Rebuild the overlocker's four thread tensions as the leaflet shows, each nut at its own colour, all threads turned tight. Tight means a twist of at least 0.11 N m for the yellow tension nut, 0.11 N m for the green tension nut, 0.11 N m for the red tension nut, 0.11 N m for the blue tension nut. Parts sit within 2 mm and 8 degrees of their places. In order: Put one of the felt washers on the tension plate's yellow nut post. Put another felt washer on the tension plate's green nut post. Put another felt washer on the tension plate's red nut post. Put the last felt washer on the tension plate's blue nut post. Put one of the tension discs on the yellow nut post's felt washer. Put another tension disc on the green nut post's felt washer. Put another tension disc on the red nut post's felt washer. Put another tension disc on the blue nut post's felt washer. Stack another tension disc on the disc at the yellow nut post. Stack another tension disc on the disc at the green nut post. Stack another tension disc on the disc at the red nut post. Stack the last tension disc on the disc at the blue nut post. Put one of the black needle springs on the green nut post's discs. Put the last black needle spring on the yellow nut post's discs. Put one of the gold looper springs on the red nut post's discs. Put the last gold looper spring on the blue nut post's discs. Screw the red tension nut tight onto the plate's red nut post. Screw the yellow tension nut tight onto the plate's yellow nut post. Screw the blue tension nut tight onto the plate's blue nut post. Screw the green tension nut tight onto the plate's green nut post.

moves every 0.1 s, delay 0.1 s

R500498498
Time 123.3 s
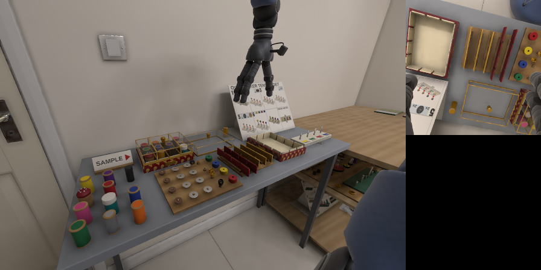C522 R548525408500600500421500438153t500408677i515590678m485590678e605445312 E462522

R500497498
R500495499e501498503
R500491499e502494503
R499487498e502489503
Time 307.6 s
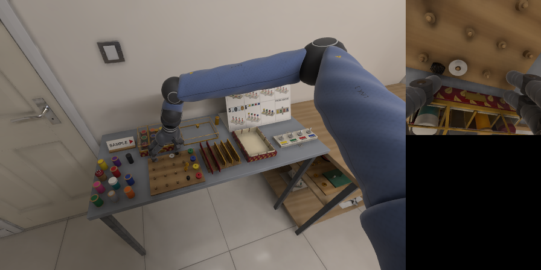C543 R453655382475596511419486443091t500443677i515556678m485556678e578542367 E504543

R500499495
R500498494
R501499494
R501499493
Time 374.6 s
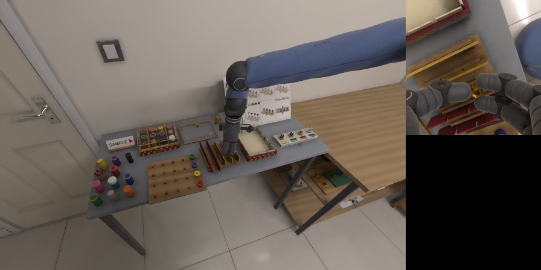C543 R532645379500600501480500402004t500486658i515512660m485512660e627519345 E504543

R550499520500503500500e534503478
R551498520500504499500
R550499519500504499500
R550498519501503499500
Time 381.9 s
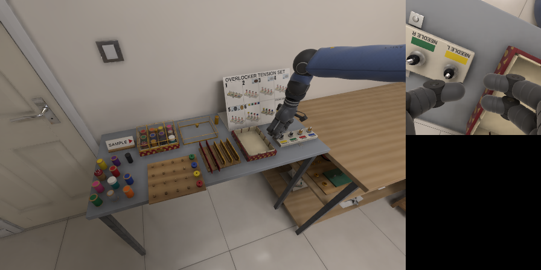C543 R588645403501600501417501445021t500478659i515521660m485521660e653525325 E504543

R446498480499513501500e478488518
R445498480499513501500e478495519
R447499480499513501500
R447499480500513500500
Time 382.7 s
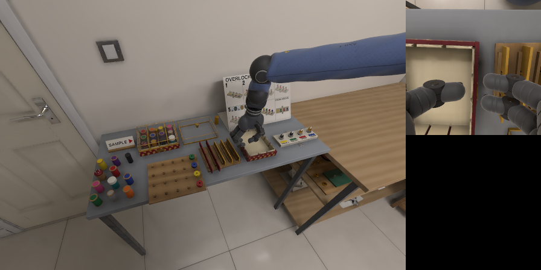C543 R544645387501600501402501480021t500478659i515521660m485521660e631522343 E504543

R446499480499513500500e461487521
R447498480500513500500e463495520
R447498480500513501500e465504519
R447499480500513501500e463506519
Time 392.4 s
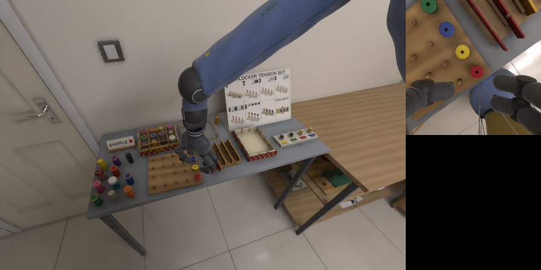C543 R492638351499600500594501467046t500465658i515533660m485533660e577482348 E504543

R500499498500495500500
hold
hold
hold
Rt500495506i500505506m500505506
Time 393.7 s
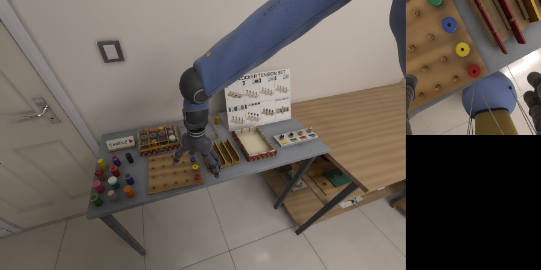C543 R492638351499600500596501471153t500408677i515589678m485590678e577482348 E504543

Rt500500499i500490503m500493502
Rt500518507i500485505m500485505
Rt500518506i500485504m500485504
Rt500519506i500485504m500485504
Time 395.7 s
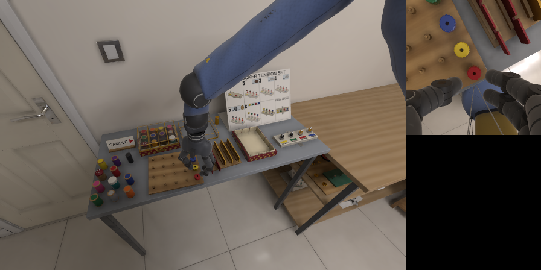C543 R492642351499600500596501471031t500473677i515526678m485526678e576485350 E504543

R499506499
R499507499
R499507499
R499507499e497505503
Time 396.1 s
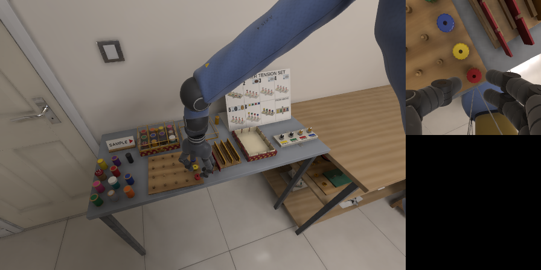C543 R492646351499600500596501471031t500473677i515526678m485526678e575488352 E504543

R499506499
R498506499
R499506499
hold
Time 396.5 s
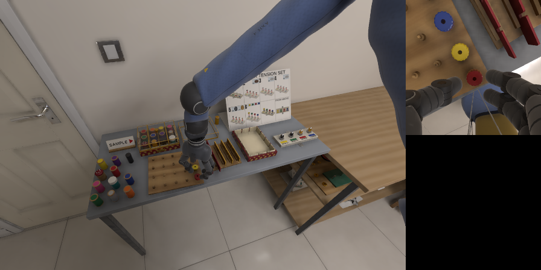C543 R492649351499600500596501471031t500473677i515526678m485526678e574490353 E504543

hold
R499499499
hold
R499500499
R498506499
R498512499
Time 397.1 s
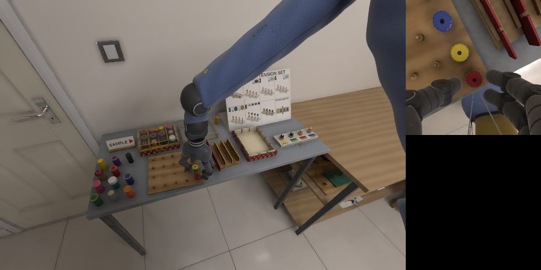C543 R492649351499600500596501471031t500473677i515526678m485526678e574491354 E504543

R498515499
R499513499
R499508499
hold
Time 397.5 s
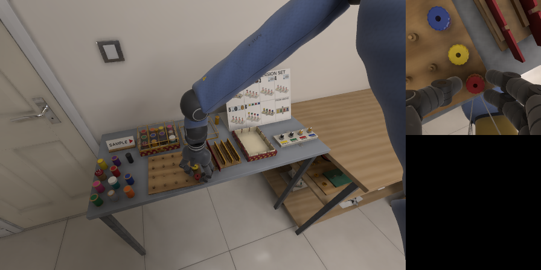C543 R492655351499600500596501471031t500473677i515526678m485526678e572495356 E504543

hold
hold
R499499499t500503500i500496500m500497500
Rt500505500i500494500m500495500
Rt500505500i500499500
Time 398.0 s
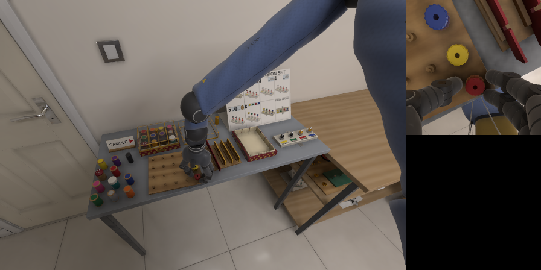C543 R492656351499600500596501471029t500474677i515526679m485525678e572495356 E504543

Rt500505500m500495500
Rt500505500m500495500
Rt500505500m500495500
Rt500502499i500495499m500498499
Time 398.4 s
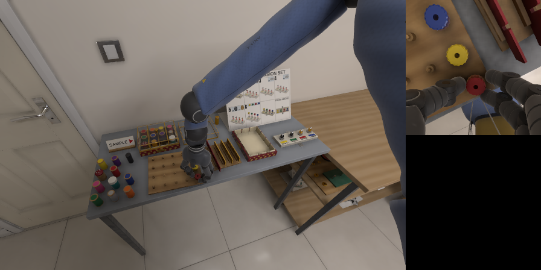C543 R492656351499600500596501471022t500479677i515526679m485520678e572495356 E504543

Rt500505498i500492498m500496498
R499499499t500504498i500495499
R499493499i500497499
R499485499t500505498i500497499m500495498
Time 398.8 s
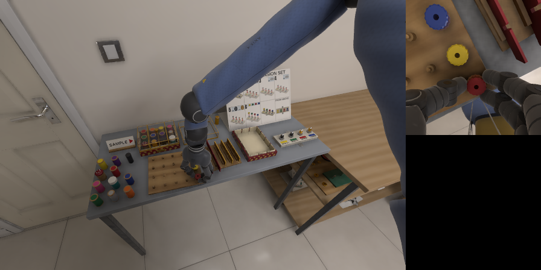C543 R492656351499600500596501471019t500480676i515522678m485520678e572495356 E504543

R503473501t500506498i500496499m500494498e509480489
R508465503500501500500e516474484
R522467511500502500500t500507498i500496499m500493498e530477482
R537478518e541486483
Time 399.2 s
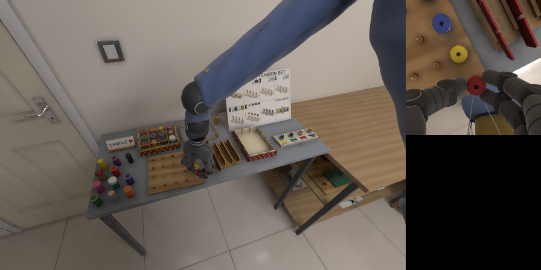C543 R495644352499600501595501470018t500480676i515521678m485520678e580485350 E504543

R547489523500502499500t500506498m500494498
R549495524500502499500
R549499524500502499500
R549499524500502500500e555519489
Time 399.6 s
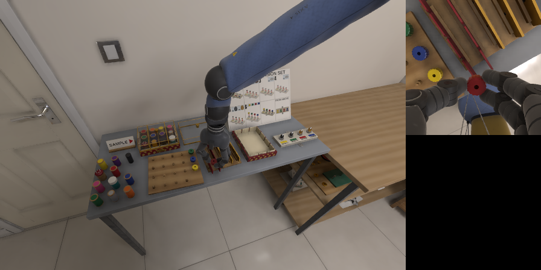C543 R514640362499600500595501467018t500481676i515521678m485520678e598484343 E504543

R549499523500502500500e566535490
R550499523500502499500t500507497i500495499m500493498e565541489
R550499524501502499500t500508497m500492498e555535486
R549499524501502499500t500509496i500494498m500491497e545524484
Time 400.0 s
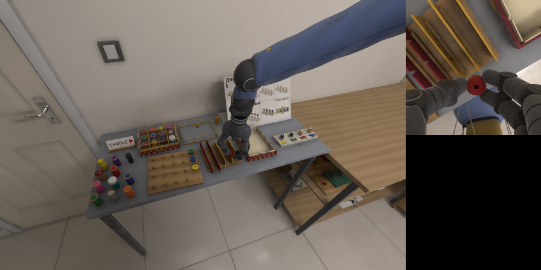C543 R535640372499600500594501465018t500481676i515521678m485520678e624497338 E504543

R548498524501502499500t500509497e543526483
R549498524500502498500t500507497i500495498m500492497e538523483
R550499523500502499500t500508497i500494498e531516482
R550499524501502499500m500491497e529515482
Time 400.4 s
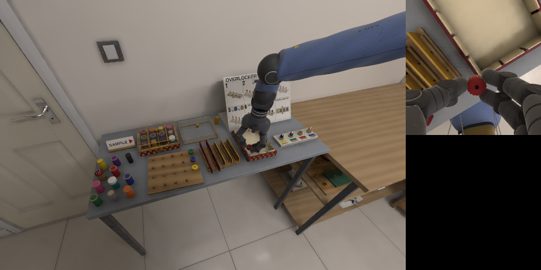C543 R556640382499600500593501462017t500481676i515521678m485520678e640505330 E504543

R550499524501502499500t500507498i500495499m500493498e530522483
R550499524501502499500t500508497m500492497
R549498524501502499500i500494498
R548498524500502499500t500509497
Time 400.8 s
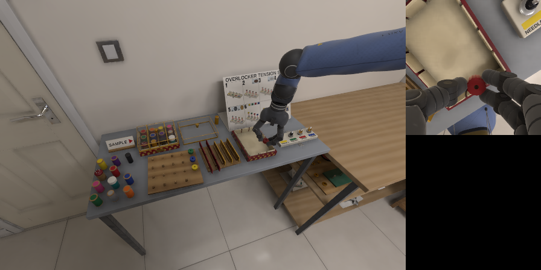C543 R577640393499600500591501460017t500481676i515521678m485519678e651512323 E504543

R548498524500502499500
R550499524501502499500t500506498i500497499m500494498e510503491
R550499523501502499500t500507498i500496499
R549498523501502499500t500508497m500493498
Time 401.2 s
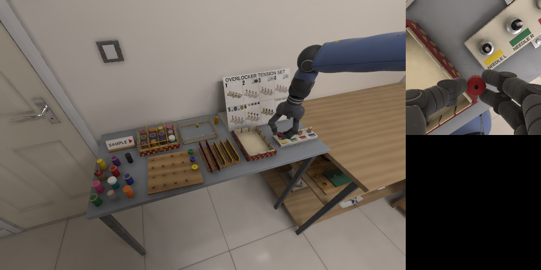C543 R598640403499600500590501457017t500481676i515521678m485519678e656513319 E504543

R549498524501502499500t500509496i500494498m500492497e508517498
R549498524501502499500e508520499
R545500521500502499500t500509497
R538500518500502499500t500508497
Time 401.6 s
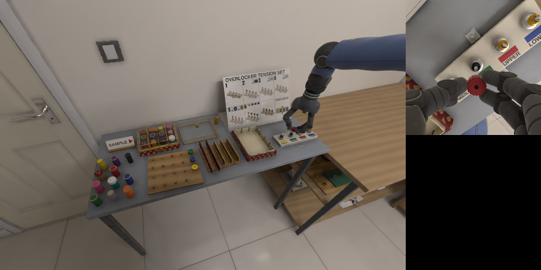C543 R619640414499600500589501454017t500481676i515521678m485520678e658518318 E504543

R526501513
R517502508501501499500t500507498i500495499m500493498
R508501503501501499500t500506498i500496499m500494498
R502500500i500497499
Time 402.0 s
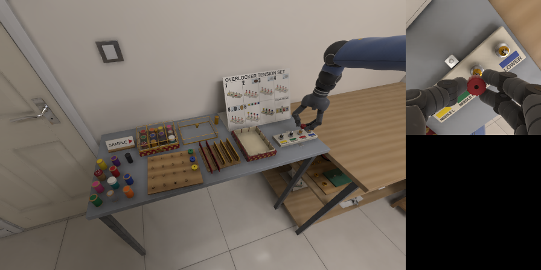C543 R630642419499600500588500453017t500481676i515521678m485519678e658520318 E504543

hold
hold
hold
R498499499
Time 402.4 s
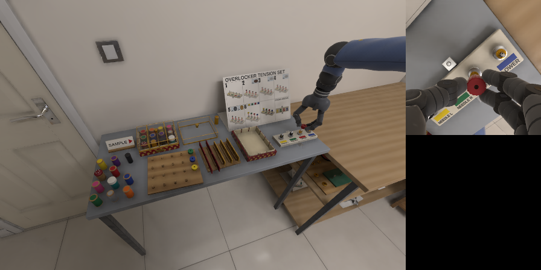C543 R630642419500600500588500452018t500480676i515521678m485519678e658520319 E504543

R498501499
R498503499
R498503499
R499503499
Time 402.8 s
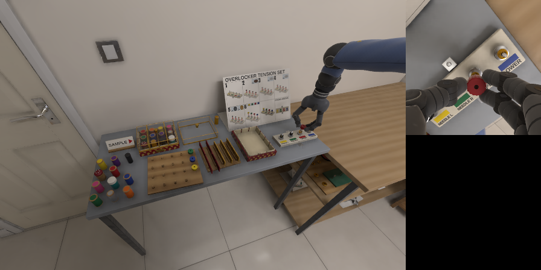C543 R630644419500600500588500452018t500480676i515521678m485519678e658521319 E504543

R499503499
R499503499
R499503499
hold
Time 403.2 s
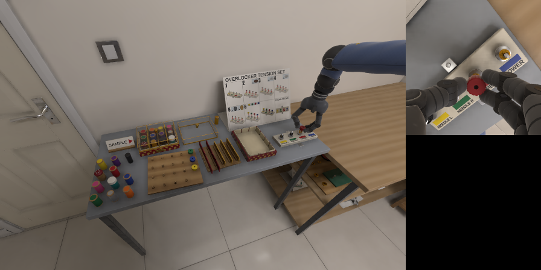C543 R630645419500600500588500452017t500480676i515521677m485519677e658522319 E504543

R499498499t500508498i500496499
hold
Rm500493498
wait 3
R500498499500510500500t500512495i500492498m500490497
R500498499500521500500m500489497
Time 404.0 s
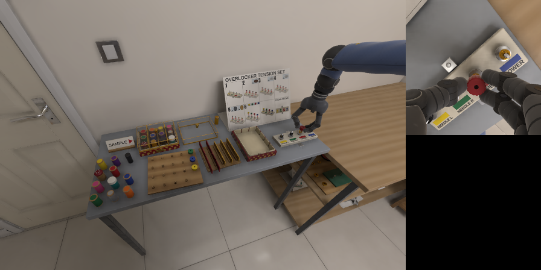C543 R630645419500600500587500452017t500481677i515521678m485519678e658522319 E504543

R500499500500535500500t500511496i500493498m500491497
R500499500500545500500t500513494i500492497m500490496
R501499500500550500500e501513503
R501499500500551500500
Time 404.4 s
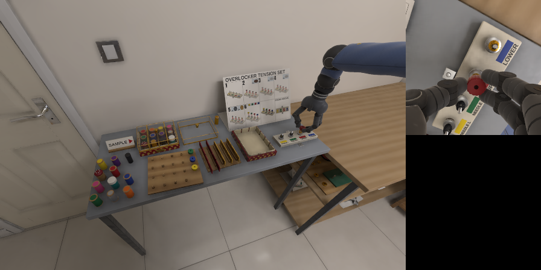C543 R630645419500600500550500414016t500481676i515520677m485519678e660526319 E504543

R501498499500551500500
R501498499499552500500
R501498499499542500500
R500498499500522500500e498505504
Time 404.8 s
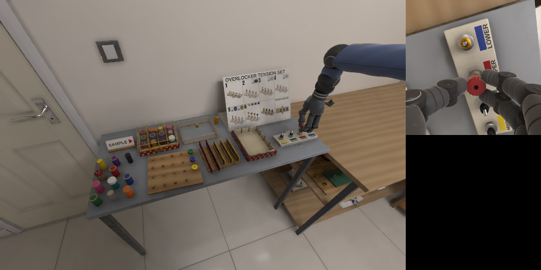C543 R631645419500600499479499402016t500481676i515520677m485519677e661531319 E504543

hold
hold
R499498499500498500500t500510496i500494498m500491497
R499498498500495500500t500504499i500498499m500497499
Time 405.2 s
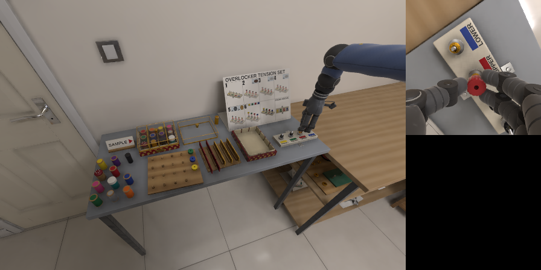C543 R631645420500600500468500405016t500481676i515520677m485519677e661531319 E504543

R499498498500488500500t500499500i500501500m500501500
R499498497501480499500t500498500i500502500m500502500
R499498497501474499500t500497500i500503500m500503500
R498498498500471500500i500503500m500503500
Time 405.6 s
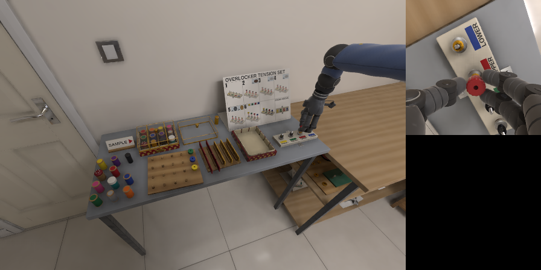C543 R631645419501600500487500401021t500478676i515521677m485521678e661530318 E504543

R498499499500470500500i500501500
R498499499500472500500t500500499e495493504
R498498499500482500500
hold
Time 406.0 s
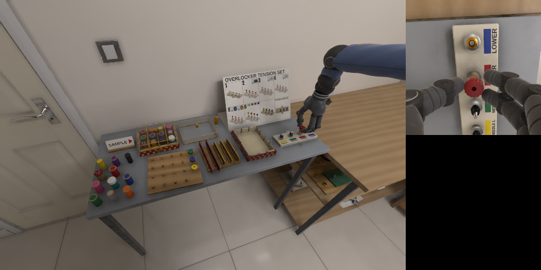C543 R630645419500600500527500404025t500476676i515523677m485523678e660527319 E504543

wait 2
Rt500499500i500501500m500501500
R499498499
R501498498
R512498492t500498500i500501500m500501500
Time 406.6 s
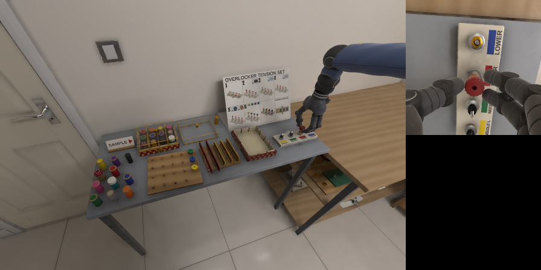C543 R630645419500600500530500404026t500475676i515524677m485524678e660527319 E504543

R522498483i500501500m500501500
R519499473
R507499467t500504499
R486499471t500509499
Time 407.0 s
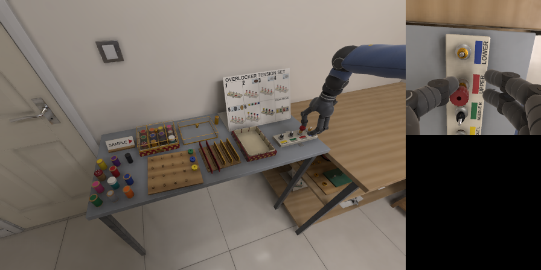C543 R638645412500600500529500404036t500467677i515525677m485525678e667528309 E504543

R468498483t500507499
R467498505
R477500522t500498501
R496500528t500496501i500501500
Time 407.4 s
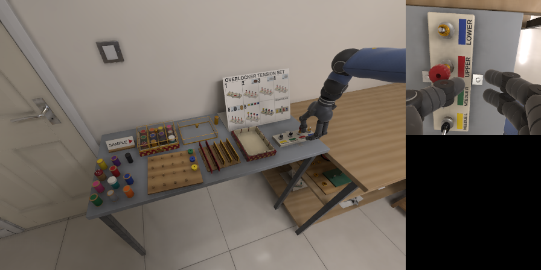C543 R628645409500600500529500404023t500479675i515525677m485525678e665528314 E504543

R514500524t500492502e487500516
R527499511t500493502
R531499495
R521498479t500504499
